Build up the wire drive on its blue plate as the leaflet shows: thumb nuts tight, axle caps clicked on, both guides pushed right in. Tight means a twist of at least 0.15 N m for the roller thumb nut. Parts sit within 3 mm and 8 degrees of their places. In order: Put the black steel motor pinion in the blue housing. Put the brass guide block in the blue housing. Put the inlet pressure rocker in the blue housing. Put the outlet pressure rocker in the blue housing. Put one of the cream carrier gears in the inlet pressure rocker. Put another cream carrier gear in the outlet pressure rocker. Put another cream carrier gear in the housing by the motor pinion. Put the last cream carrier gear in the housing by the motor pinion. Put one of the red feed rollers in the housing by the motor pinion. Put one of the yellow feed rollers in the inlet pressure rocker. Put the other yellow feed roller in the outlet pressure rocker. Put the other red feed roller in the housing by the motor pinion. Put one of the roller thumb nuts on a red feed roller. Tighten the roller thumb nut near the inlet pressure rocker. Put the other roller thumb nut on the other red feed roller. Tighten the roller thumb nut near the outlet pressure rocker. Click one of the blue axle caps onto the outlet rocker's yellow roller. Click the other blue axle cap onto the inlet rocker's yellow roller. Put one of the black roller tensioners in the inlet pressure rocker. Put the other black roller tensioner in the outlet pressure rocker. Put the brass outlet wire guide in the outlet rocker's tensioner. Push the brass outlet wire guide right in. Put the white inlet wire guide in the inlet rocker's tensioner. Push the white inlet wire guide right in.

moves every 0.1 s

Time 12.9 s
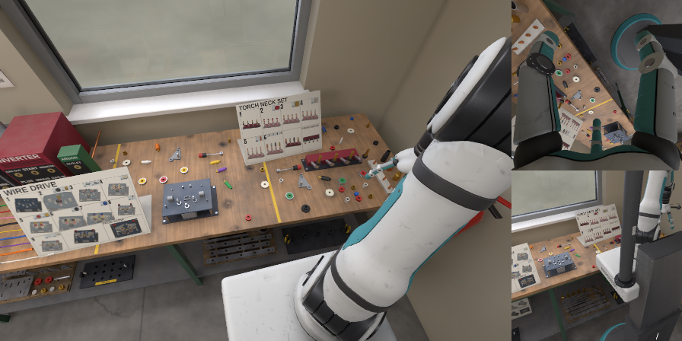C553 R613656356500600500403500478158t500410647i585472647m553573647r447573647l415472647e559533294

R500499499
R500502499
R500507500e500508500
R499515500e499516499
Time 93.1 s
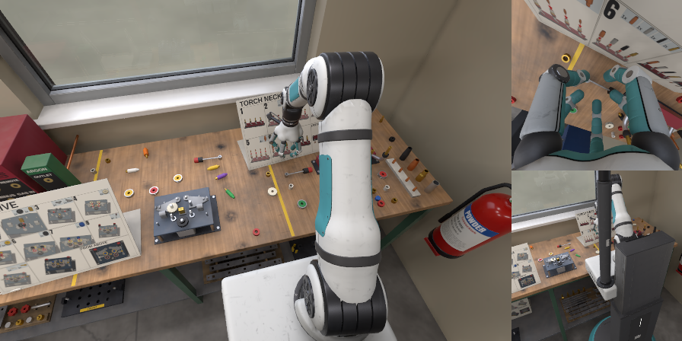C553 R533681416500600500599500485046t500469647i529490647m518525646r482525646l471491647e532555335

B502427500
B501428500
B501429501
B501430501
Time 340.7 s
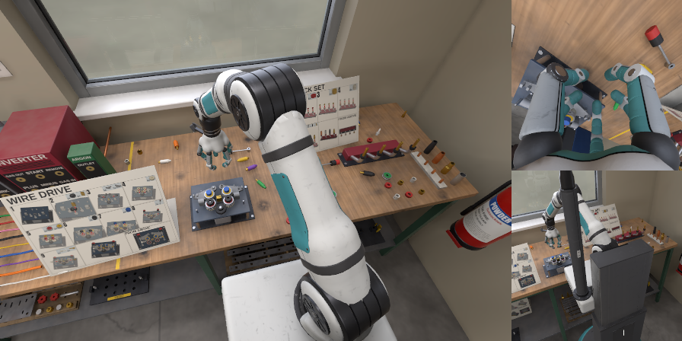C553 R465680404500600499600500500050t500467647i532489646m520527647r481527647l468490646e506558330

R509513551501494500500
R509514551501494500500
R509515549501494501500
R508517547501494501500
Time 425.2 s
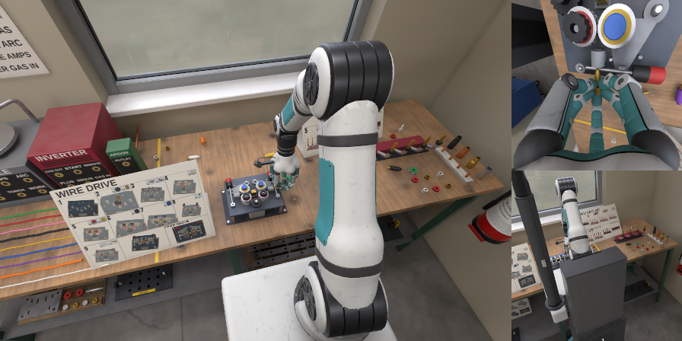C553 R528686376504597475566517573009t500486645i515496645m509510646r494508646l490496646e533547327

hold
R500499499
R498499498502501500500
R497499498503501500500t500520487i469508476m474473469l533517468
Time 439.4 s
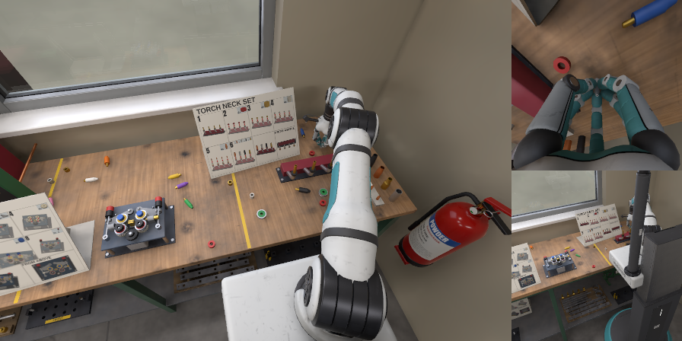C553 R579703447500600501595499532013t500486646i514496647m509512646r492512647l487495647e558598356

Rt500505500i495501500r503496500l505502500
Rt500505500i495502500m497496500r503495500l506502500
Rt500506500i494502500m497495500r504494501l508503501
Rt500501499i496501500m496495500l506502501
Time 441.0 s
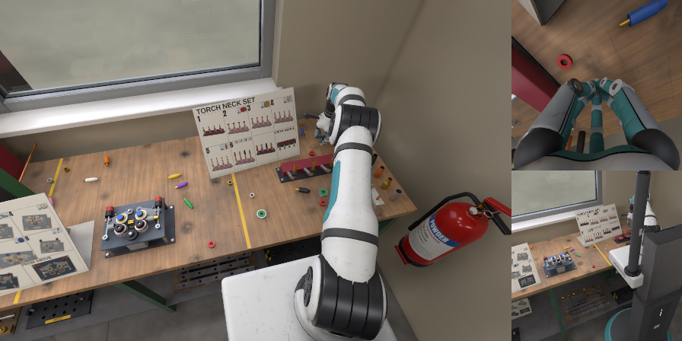C553 R579699447500600501595499532003t500491646i509497647m506508647r494508647l491497648e558594355

R506469484499489500500t500504498i493503496m496495496r505493495l510502494
R510475475499484500500
R512484471499482500500
R508492480500488500500i492503495m496494496r505492495
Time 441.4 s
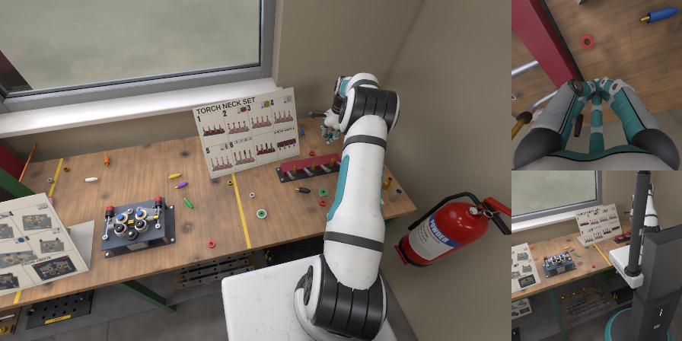C553 R583687438500600500585500553004t500491647i510497647m506509647r494508647l491497648e560579349

Rt500505498i491503495m495493496r506491495l511503494
Rt500506497r506491494l512503493
hold
Rm495493495
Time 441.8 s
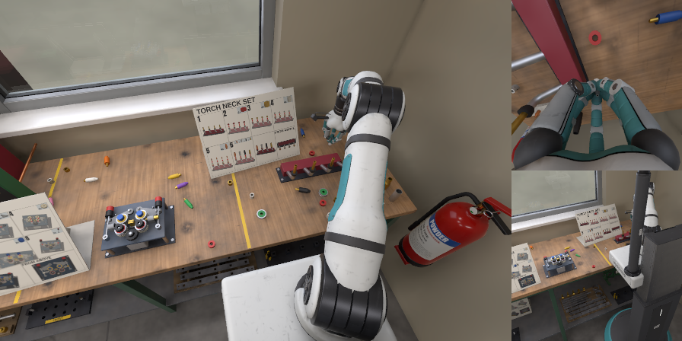C553 R584687436500600500583500556003t500491647i510497647m506508647r494508647l491497648e560577348

Ri490503494 B500506500
B499516500
R498498498500500500500 B498528500
B498538501
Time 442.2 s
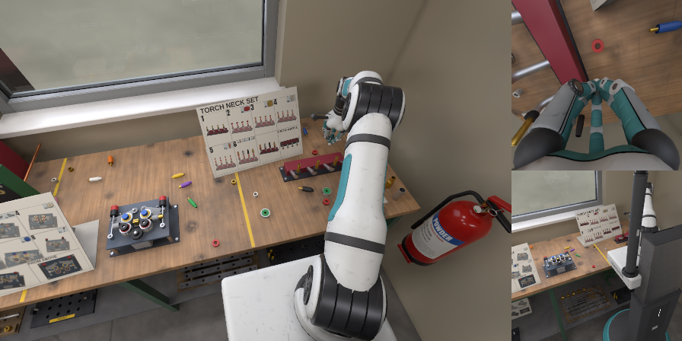C553 R583687436500600500583500556003t500491647i509497647m506508647r494508647l491497648e558577347

B498547501
B498555501
B497560500
B497563500
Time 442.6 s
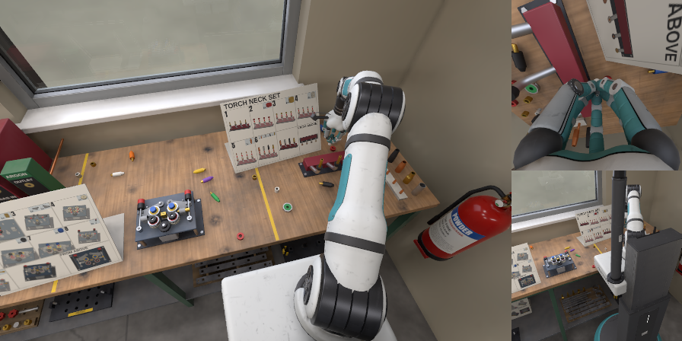C553 R584686436500600500583500556003t500491647i509497647m506508647r494508647l491497648e560577348

B497564501
B497564501
B497561501
B497556501
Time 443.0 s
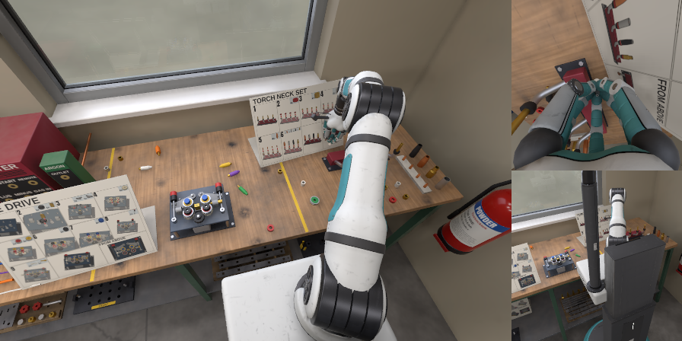C553 R584686436500600500583500556003t500491647i509497647m506508647r494508647l491497648e561577348

B497550501
B498541501
B498531500
R502500500 B499521500
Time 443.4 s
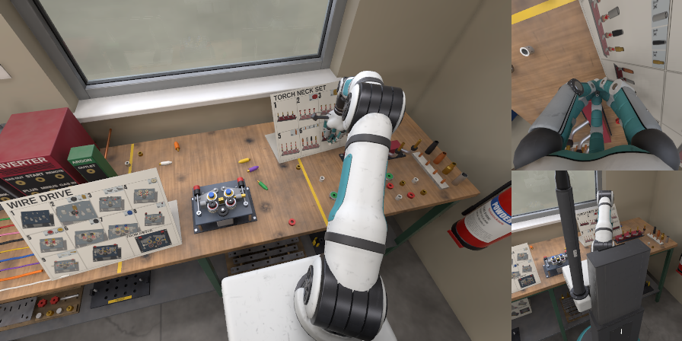C553 R585686436500600500583499556003t500491647i509497647m506508647r494508647l491497648e561577348

B500510500
hold
hold
hold
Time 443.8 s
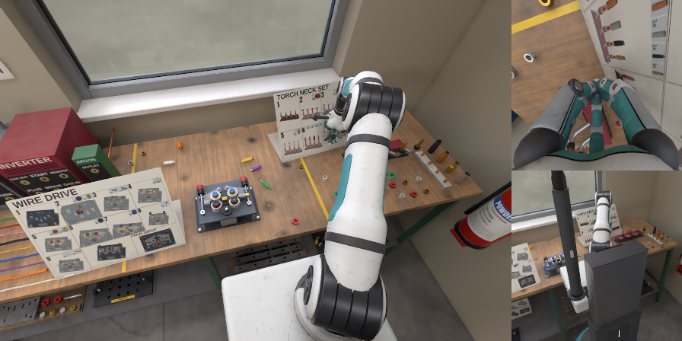C553 R584686436500600500583500556003t500491647i509497647m506508647r494508647l491497648e560578348

hold
hold
hold
hold
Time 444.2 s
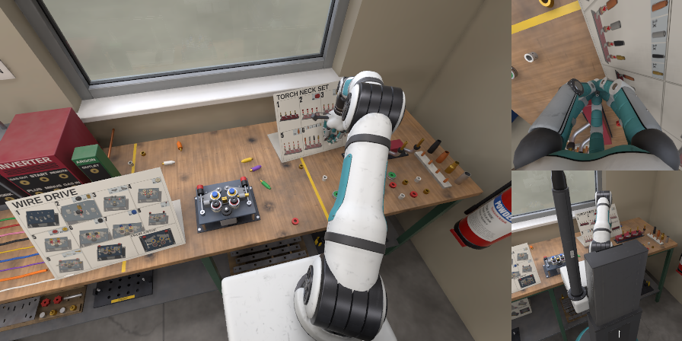C553 R584686436500600500583500556003t500491647i509497647m506508647r494508647l491497648e560577348

R491499491502497497500
R480499482503494494500
R470498473504492491500m496493496r507491494l513503492
R464500467505490489500
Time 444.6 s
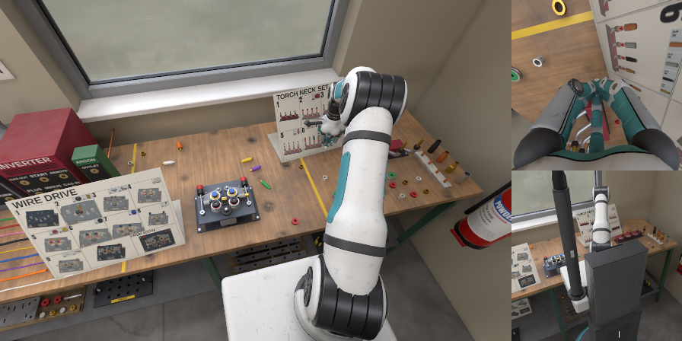C553 R577687430508600504578491562003t500491647i509497647m506508647r494508647l491497648e554567343

R461500465505489488500
R461501465504489487500
R461501465504489486500
R461501465503489487500
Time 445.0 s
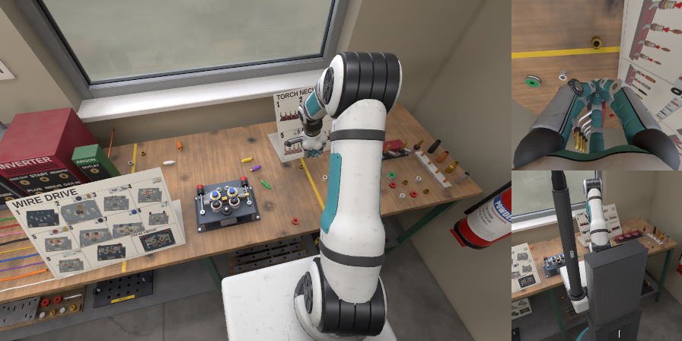C553 R560687415526595515563472572003t500491647i509497647m506508647r494508648l491498648e541554335

R462502465503490487500
R463504465502490486500
R464506466501490486500
R467507469502491487500
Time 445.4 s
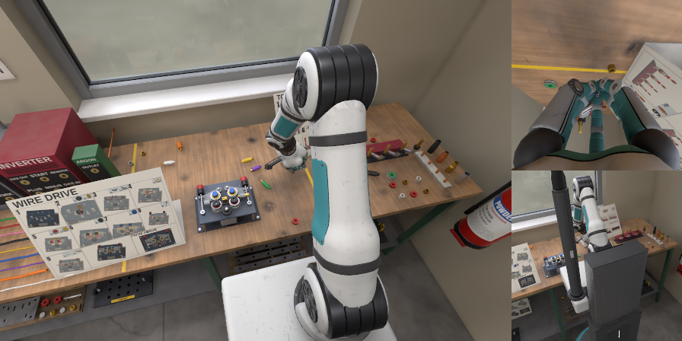C553 R543689400542588523543458580003t500491647i509497647m506508647r494508648l491498648e528550329

R475511477501493489500
R485512485500496492500
R494508493500498496500
R499502497
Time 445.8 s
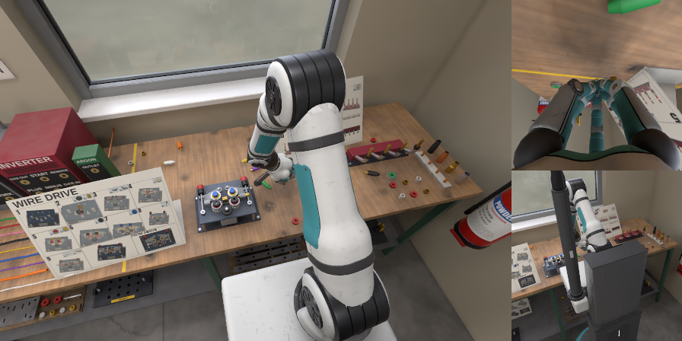C553 R536693393551581528531452582003t500491647i509497647m506508647r494508648l491498648e520552330

hold
hold
Ri491504495m495493495r506490493l513502492
hold
